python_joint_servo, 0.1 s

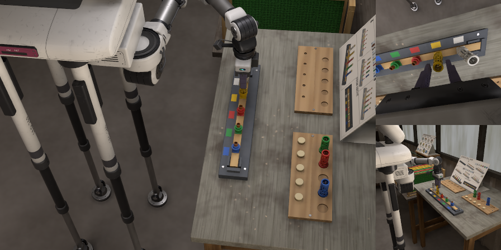R joints -84 99 72 136 71 96 125, 547 80 992, 0 0 -100, -2 100 0, 36. Torso joints 619. Base. Camera 683 -1177 2352, -16 60 -78, 98 18 -7
arm.servo_j([-1.471, 1.731, 1.256, 2.367, 1.236, 1.669, 2.182])
arm.gripper.move(0.036)
torso.move(0.619)
base.move(0.000, 0.000, 0.000)

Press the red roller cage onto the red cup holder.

arm.servo_j([-1.450, 1.763, 1.198, 2.326, 1.174, 1.699, 2.182])
